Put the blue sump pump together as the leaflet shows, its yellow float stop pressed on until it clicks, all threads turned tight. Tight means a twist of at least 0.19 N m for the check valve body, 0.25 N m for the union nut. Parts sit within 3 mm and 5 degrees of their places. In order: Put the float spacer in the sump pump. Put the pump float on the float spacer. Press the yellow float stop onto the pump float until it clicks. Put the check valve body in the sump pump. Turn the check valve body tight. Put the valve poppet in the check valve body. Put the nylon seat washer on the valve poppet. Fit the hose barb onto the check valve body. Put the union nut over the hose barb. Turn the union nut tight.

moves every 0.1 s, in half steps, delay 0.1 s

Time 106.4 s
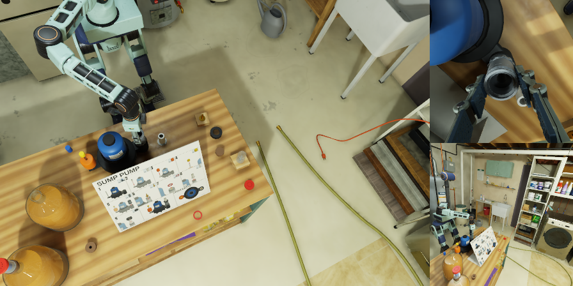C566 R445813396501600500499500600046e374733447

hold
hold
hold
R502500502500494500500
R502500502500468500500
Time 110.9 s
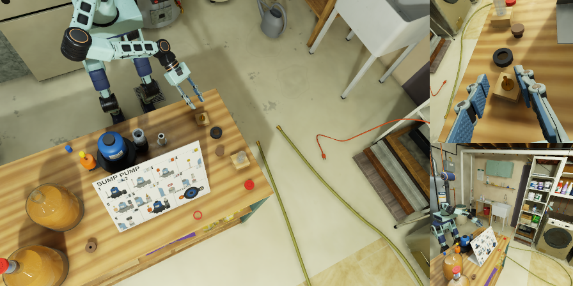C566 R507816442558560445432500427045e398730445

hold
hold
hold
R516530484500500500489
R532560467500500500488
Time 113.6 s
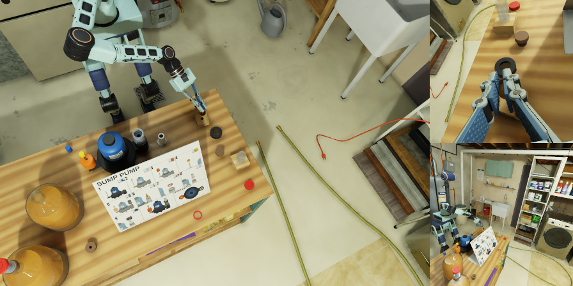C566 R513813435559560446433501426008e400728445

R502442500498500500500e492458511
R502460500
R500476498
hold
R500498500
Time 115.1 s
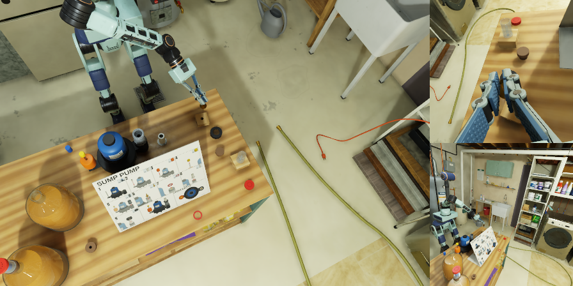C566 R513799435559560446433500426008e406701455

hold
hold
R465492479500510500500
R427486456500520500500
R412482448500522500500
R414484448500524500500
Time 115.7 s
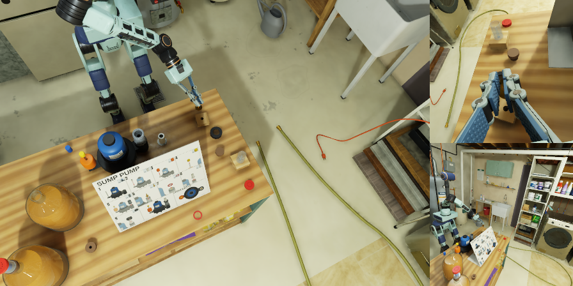C566 R506797430555560442428500431008e402698457

R416484447500524500500
R418482449500524500500
R418482449500524502500
R416484449500524502500
R416484449500524500500
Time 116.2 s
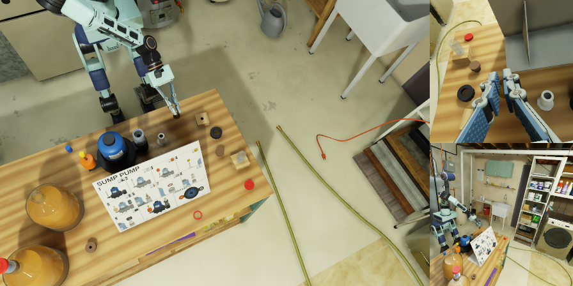C566 R483792416541560432414500448008e389691462

R418484451500524500500
R429484458500520500500
R442488464498516500500
R458492474498512502500
R476496485500508502500
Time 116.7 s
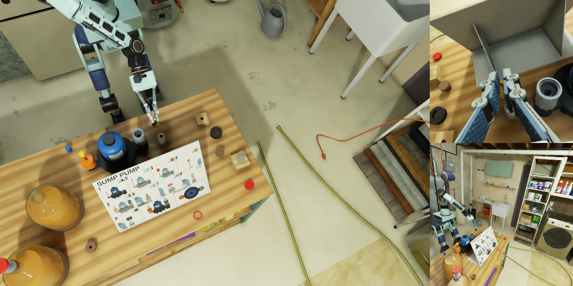C566 R462789404528560425406500466008e381686468

R489496493500504500500
hold
hold
hold
R471504492
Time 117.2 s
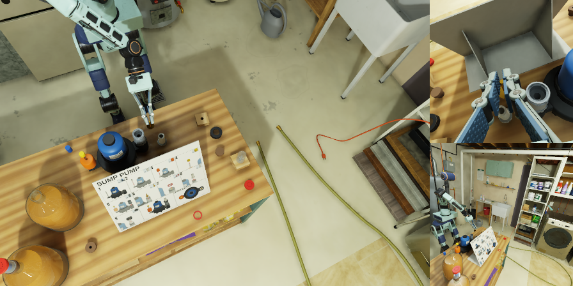C566 R459788402525560424405500469008e380685469

R441508482
R439508480
R451508485
R468508490
R481510495
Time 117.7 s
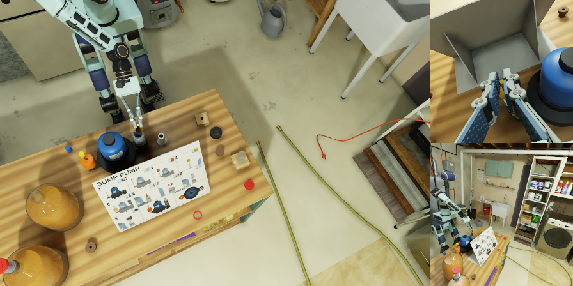C566 R446790398525560424405500469008e371685471

R492518497
R498526498
R500528500
R500526500
R500516502
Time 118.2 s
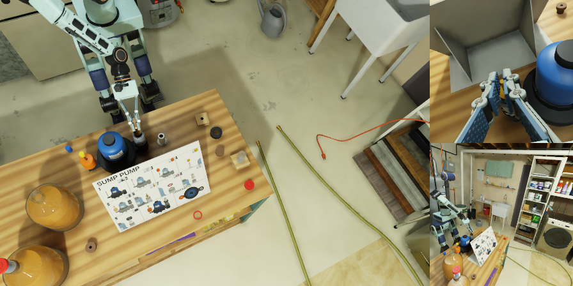C566 R445796398525560424405500469008e369690468

R500506502
hold
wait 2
R500502498
R500504498
R500506500
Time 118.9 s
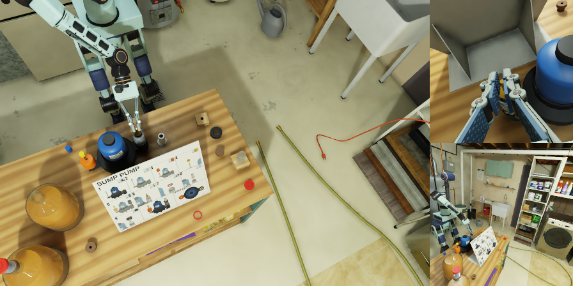C566 R445797398525560424405500469008e369692466

R500510500
R500512500
R500512500
R500510500
R500510500
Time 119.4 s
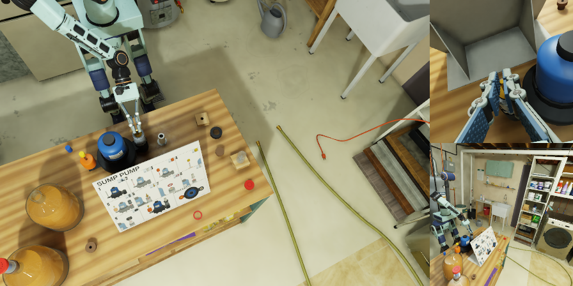C566 R445800398525560424405500469008e368694464

R500510500
R500510500
R500510500
R500510500
R500512500
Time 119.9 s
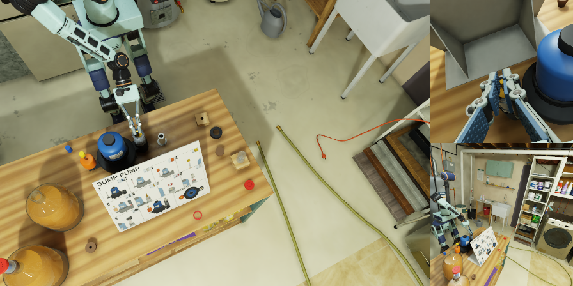C566 R445803398525560424405500469008e368697463

R500510500
R500508502
R500500500
hold
hold
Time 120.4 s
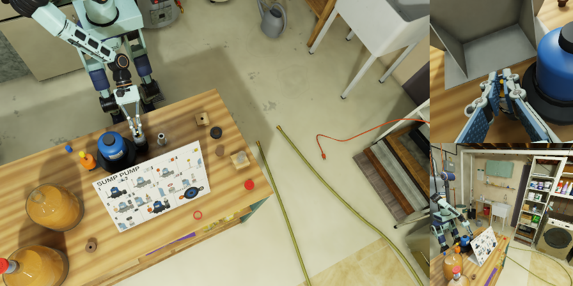C566 R445804398525560424405500469008e368698462

hold
hold
hold
R500500502500500500511
hold
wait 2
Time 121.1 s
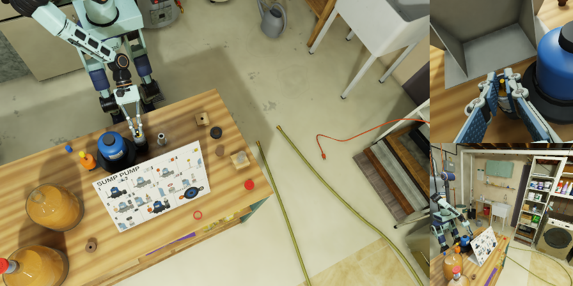C566 R445804398525560424405500469018e368698462

hold
hold
R497468519500500500504
R501438536
R532432538500498500500
R568446527500496500500
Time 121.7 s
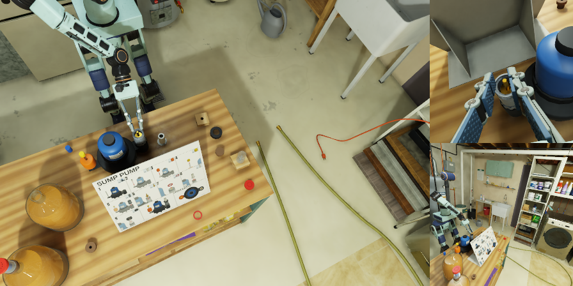C566 R445797402525560424405500469023e368691467

R594466519498494500500
R604482518496494499500
R607492517498494498500
R607496517498494498500
R607500517498494498500
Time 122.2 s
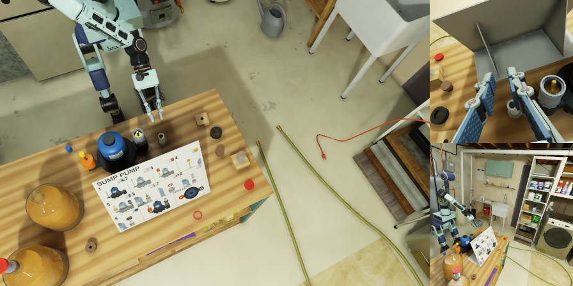C566 R469789408529559424407500464023e385687465

R606504517498494500500
R606508517498492500500
R604514518498492498500
R602520518498494498500e574550477
R604524518498494498500
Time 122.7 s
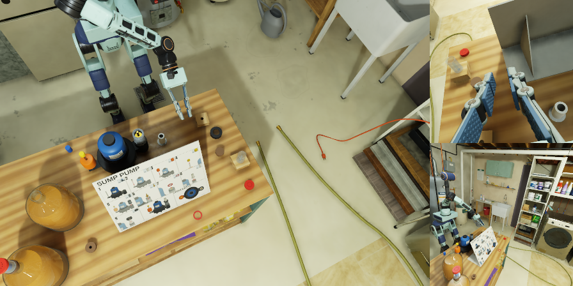C566 R498790412534557425409500459023e406695459

R604532518498492498500
R599536516498492498500
R595542517498494498500
R595546517497494496500
R593550515497494496500
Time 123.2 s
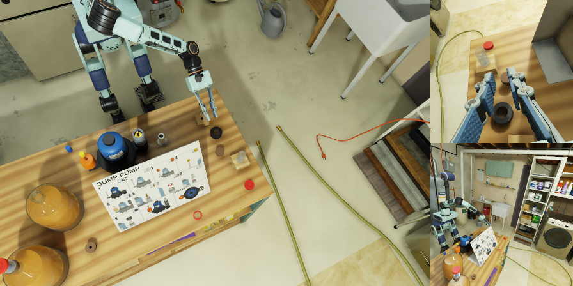C566 R525799417538555426411499454023e428710457

R593552515498492498500
R593554515498492498500
R593554515498492498500
R591554515498494498500
R589552514497494496500
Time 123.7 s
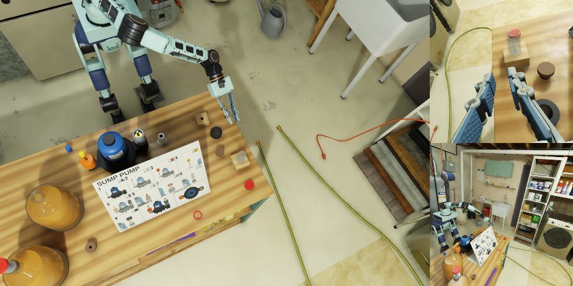C566 R551814421542554427414499449023e448728462

R581548513497494496500
R568540510498494498500
R548526507498494498500
R527514502
R510506499
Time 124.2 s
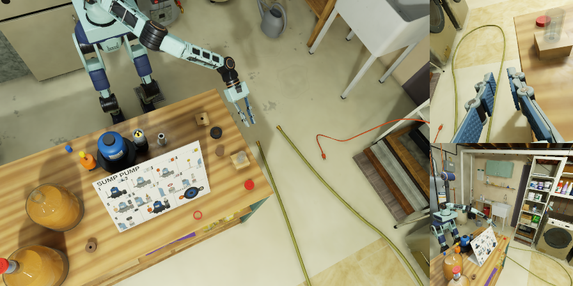C566 R571825424546552428416499446023e463745473

hold
R500500500
hold
hold
B500502500
B501505500
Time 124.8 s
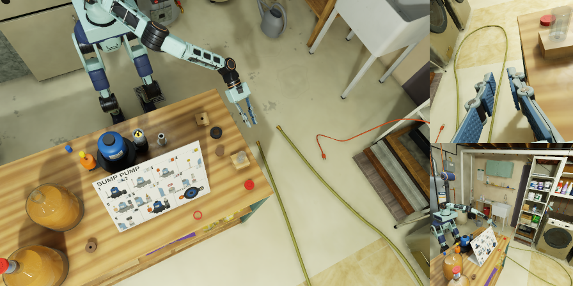C566 R572826424547551428416500445023e463746473

B502508500
B503511500
B503514500
B503518499
B504521499
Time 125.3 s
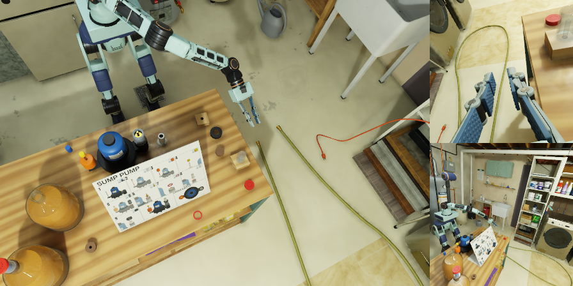C566 R577826425547551428416500445023e468746474

B505524499
B506526500
B506528500
B506531499
B506533499
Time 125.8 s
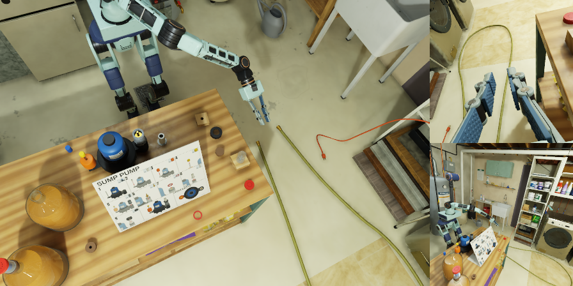C566 R590826428547551428416500445023e481746478

B507534499
B507536500
B508537499
B508538499
B508539499
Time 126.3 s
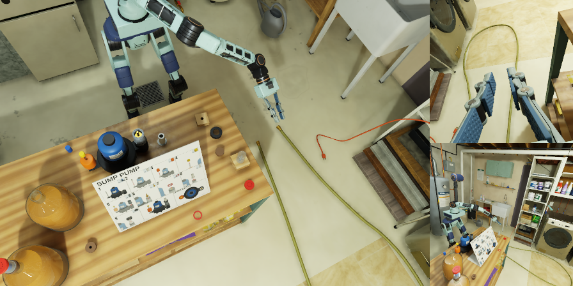C566 R608826433547551428416500446023e500746482

B508539499
B508539499
B508539500
B508538500
B508538499
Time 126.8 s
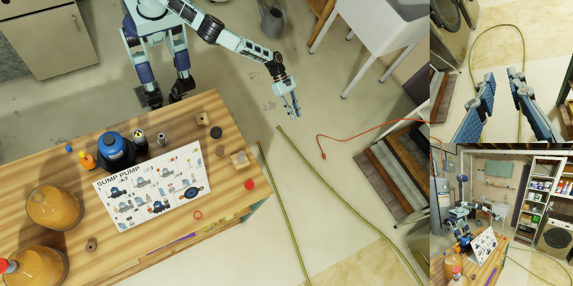C566 R629826437546551428416500446023e521746487

B507537499
B507536499
B507533499
B507532499
B506530500
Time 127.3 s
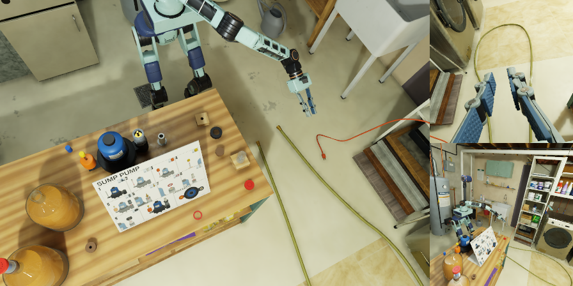C566 R648826442546551428416500446023e540746492

B505528500
B505525499
B505522499
B504519500
B503516500
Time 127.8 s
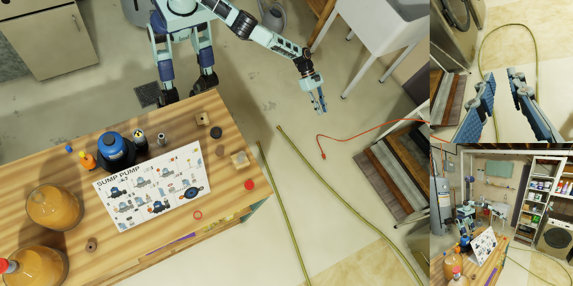C566 R663826445546551428416500446023e554746495

B503513500
B502510500
B501507500
hold
B500502499
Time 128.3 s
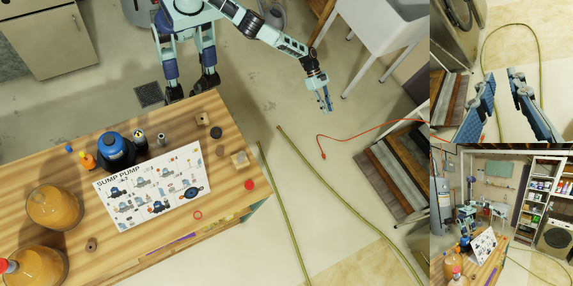C566 R669826446546551428416500446023e561746497

B501502497
B501504494
B501506492
B501509489
B501511486
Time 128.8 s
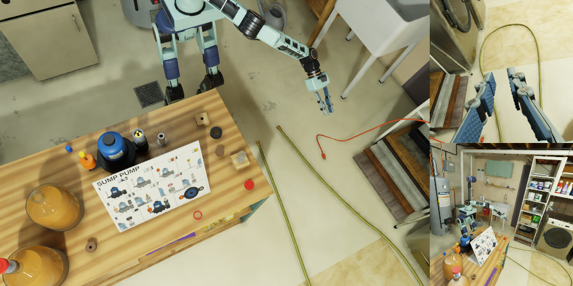C566 R669826444545551427415500448023e561746496

B502513484
B502514481
B502516478
B502518476
B503520474
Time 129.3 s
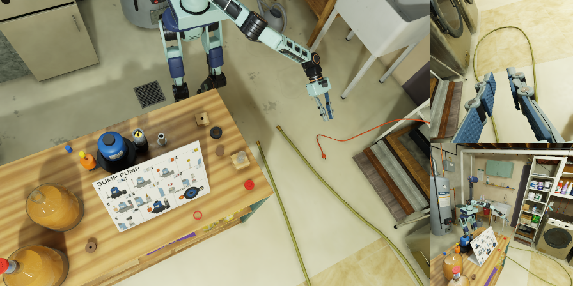C566 R667826435540551424412500453023e564746494

B504522471
B504524468
B504525467
B504527465
B504528463
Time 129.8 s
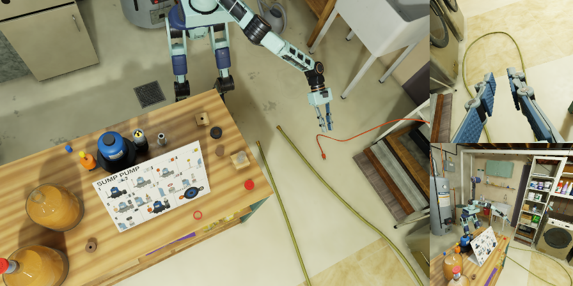C566 R664826419531551420407500464023e567746489

B504530460
B505531458
B505532457
B505533456
B506535454
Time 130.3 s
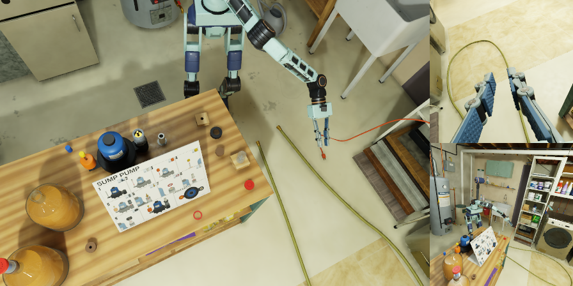C566 R656826398519551416402500478023e571746483

B506536453
B506537451
B506537450
B506538449
B507539449
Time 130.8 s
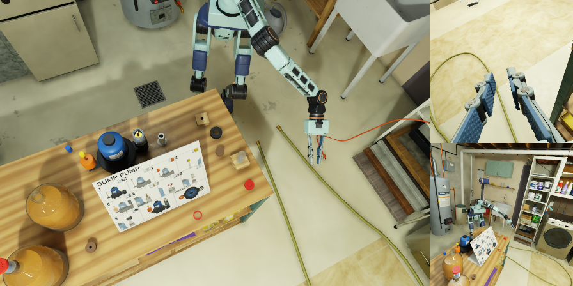C566 R642826376503551414400500496023e574746474

B507539448
B507540447
B506539447
B507540447
B507540447
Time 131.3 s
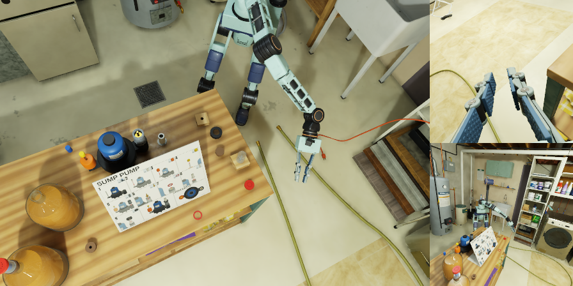C566 R623826354486551415401500516023e576746464

B507540447
B507540446
B507540446
B506540447
B506539448
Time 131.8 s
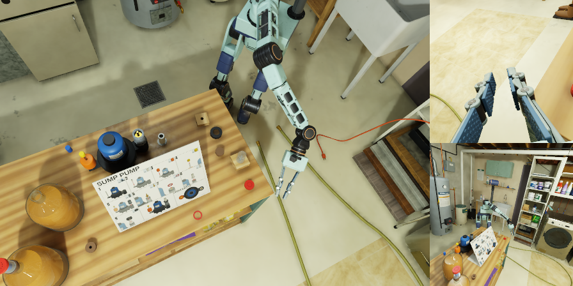C566 R599826337469551420407500536023e575746454

B506539449
B507538450
B506537450
B506536451
B506536453
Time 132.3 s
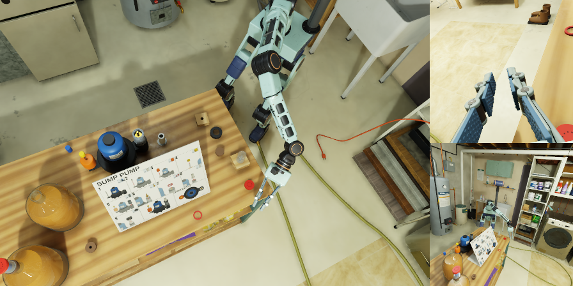C566 R574826325454551427415500553023e573746444

B506535455
B505533456
B505532457
B505531459
B505529461
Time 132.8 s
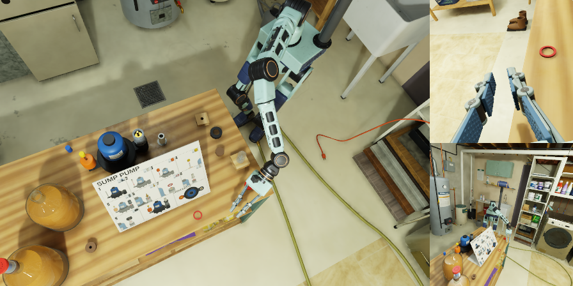C566 R550826319442551436426500567023e569746437

B504528463
B504526465
B503525467
B503523469
B503521472
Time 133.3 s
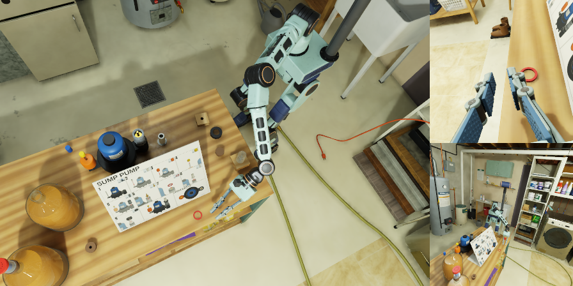C566 R530826317434551445436500577023e566746431

B503519474
B503518476
B502517479
B502514482
B502512484
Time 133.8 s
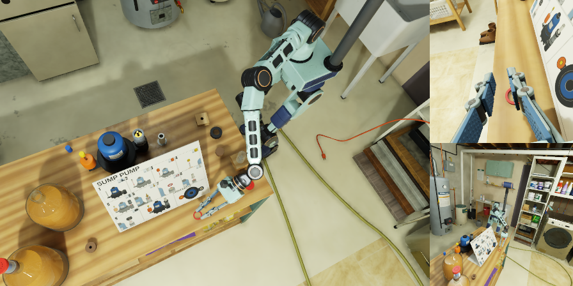C566 R516826317429551452444500583023e562746427

B501510487
B501508490
B501506492
B500504495
B500501498
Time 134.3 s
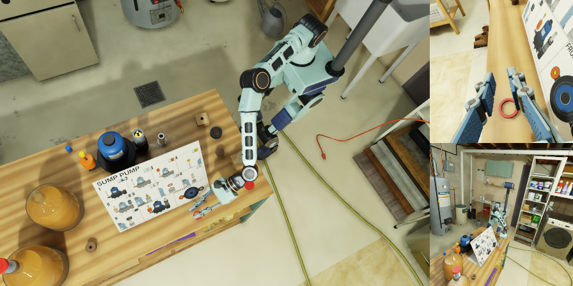C566 R509826318427551455447500585023e561746425

hold
hold
hold
hold
R516528502500498500522
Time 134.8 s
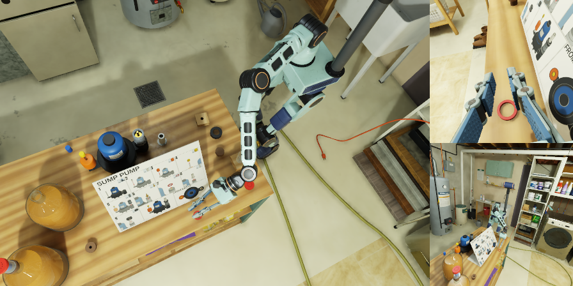C566 R508826318427551455448500585023e561746425

R529556504500496500539
R529554504
R516530502500498500500
R508512501
hold
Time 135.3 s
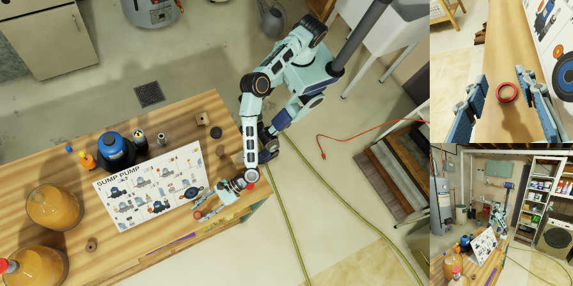C566 R514836318428551454446500584055e562751424

hold
hold
R498502500
R500506500
R500510502500500500496
R500512502
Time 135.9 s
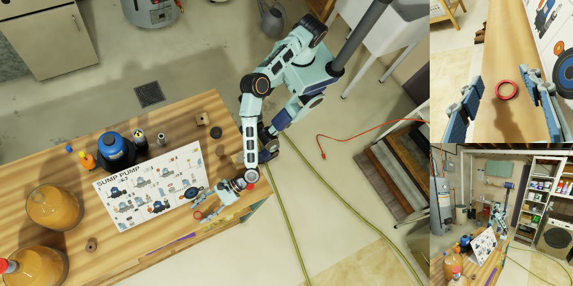C566 R514837318428552454446500584062e562752424

R500512500500500500496
R502510500
R502510500
R500510500
R500510500
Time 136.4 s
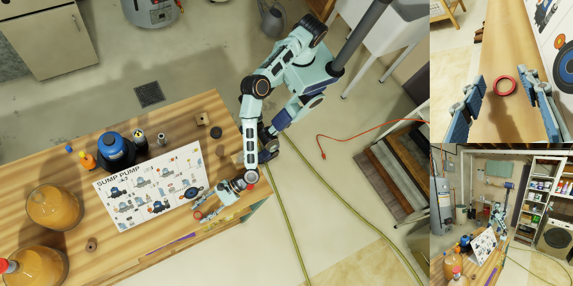C566 R514840319428552454446500584055e563754424

R500510500
R500512502
R500512502
R500500500
hold
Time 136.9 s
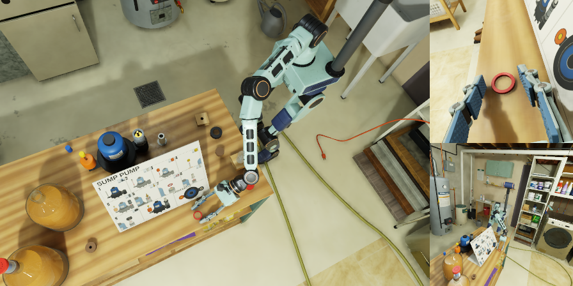C566 R514842319428551453446500584055e564756423

hold
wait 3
R498498500
R498496500500500500460
R500496500500500500460
R500500500500500500460
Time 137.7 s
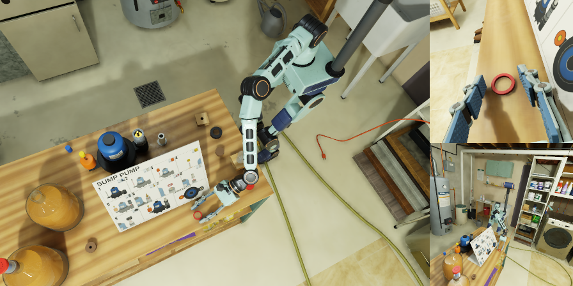C566 R514841319428552454446500584052e563755424

R500500500500500500460
R500500500500500500461
hold
hold
hold
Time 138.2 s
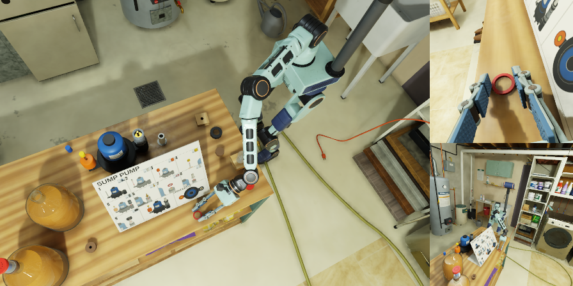C566 R514841319428552454446500584037e563755424

R498474502
R497444507
R488418514
R480408519500502500500
R475402524
